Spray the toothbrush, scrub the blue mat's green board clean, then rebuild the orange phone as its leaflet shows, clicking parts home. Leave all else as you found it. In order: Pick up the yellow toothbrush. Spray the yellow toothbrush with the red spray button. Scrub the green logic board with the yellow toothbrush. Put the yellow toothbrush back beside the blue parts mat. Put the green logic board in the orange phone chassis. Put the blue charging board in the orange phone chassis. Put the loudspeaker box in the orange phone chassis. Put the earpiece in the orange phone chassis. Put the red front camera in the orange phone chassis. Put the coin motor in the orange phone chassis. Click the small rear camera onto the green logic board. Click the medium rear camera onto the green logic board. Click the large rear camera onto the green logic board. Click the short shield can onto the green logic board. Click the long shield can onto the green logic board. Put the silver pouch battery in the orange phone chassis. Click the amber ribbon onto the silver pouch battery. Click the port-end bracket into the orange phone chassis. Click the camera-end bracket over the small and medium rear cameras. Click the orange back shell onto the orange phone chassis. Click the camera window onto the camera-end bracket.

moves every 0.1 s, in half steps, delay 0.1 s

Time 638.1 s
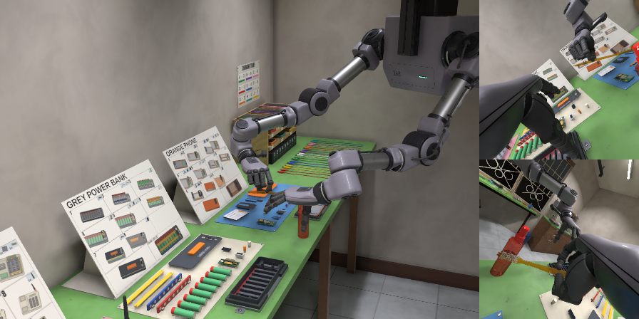C517 R519654641516591461534458416000t515535609i521554610m505545562r488543556l472540551e568590707 L534654591463591519580542457096t515512623i526395624m505394625r484394622l460398603e636609613

Lm500547485r503538496l504520506
Li500501500m500555465r505562470l511551497
Lm500540454r504552450l512561470
Lm500517465r501526455l507539452
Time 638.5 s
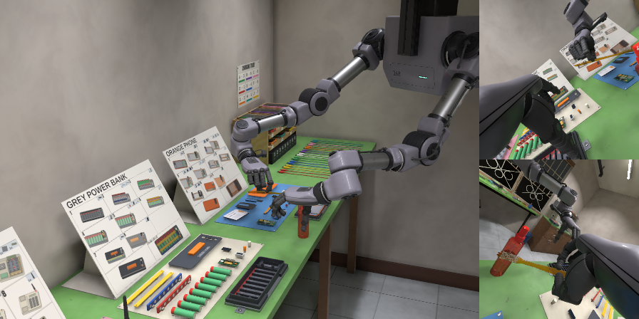C517 R519655641516591461534458416000t515535609i521554610m505545562r488543556l472540551e568590707 L534654591463591519580542458076t515512623i526396625m505448600r488448604l469437606e636609613

Lr500504474l502513464
Lr500500491
Lr500499496l500500495
R502500499501502497500 L501498502504500500500t500497501i499508501l500499497
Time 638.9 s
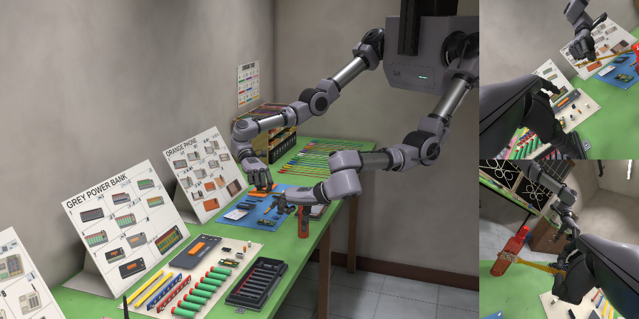C517 R519655641516591461534458416000t515535609i521554610m505545562r488543556l472540551e568590707 L534654591463591519580542458071t515512623i526396624m505457575r489460568l473463563e636609613

R504500498499504494500 L504496505512498501500t500493501i499511501r500500499
R506502495500506489500 L510494509519496503500t500491501i499512501
R510502493502510484500 L515492513528494505500t500490500i499510496
R511500491503512481500 L515490515533492505500t500490498i499511491
